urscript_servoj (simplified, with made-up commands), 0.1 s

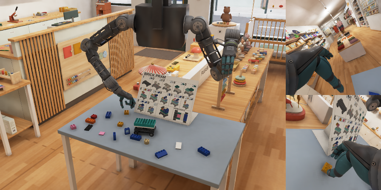R joints 1 61 -56 114 76 -50 -79, 194 -198 58, -3 -3 -100, -35 94 -1, 46, tips 15 16 125, 24 77 126, 7 78 126, -10 41 66. L joints 2 26 36 134 44 -90 -4, 449 437 466, 34 -1 -94, -94 0 -34, 96, tips 15 12 123, 21 -106 124, 4 -106 125, -13 -107 122. Torso joints 521. Base. Camera 1817 449 959, -86 -28 -42, -30 95 -2
right: servoj([0.0221, 1.0721, -0.9826, 1.9950, 1.3228, -0.8704, -1.3741])
right: rq_move(133)
right: set_thumb([0.015, 0.016, 0.125])
right: set_index([0.024, 0.077, 0.126])
right: set_middle([0.007, 0.078, 0.126])
right: set_ring([-0.010, 0.041, 0.066])
left: servoj([0.0403, 0.4545, 0.6356, 2.3473, 0.7674, -1.5738, -0.0670])
left: rq_move(0)
left: set_thumb([0.015, 0.012, 0.123])
left: set_index([0.021, -0.106, 0.124])
left: set_middle([0.004, -0.106, 0.125])
left: set_ring([-0.013, -0.107, 0.122])
set_torso([0.521])
set_base([0.000, 0.000, 0.0000])

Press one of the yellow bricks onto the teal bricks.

right: servoj([0.0046, 1.0607, -0.9789, 1.9558, 1.3535, -0.8316, -1.3952])
